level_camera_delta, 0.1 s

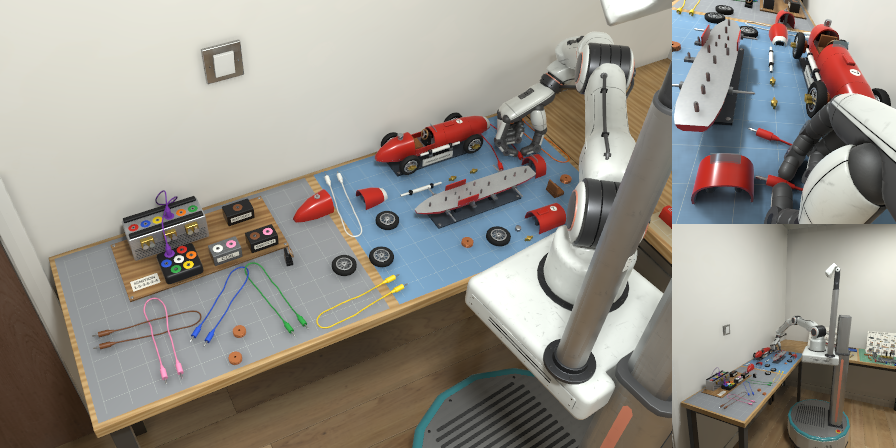R 474 1272 1448, 2 93 -38, -100 0 -6, 0, tips 25 52 154, 27 78 156, 9 62 99, -14 57 89, -30 57 80. Base. Camera 1269, -1 73 69, 100 1 0

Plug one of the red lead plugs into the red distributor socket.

R500500500t500503498i500498499m500500496r500500496l501500497 B500500500
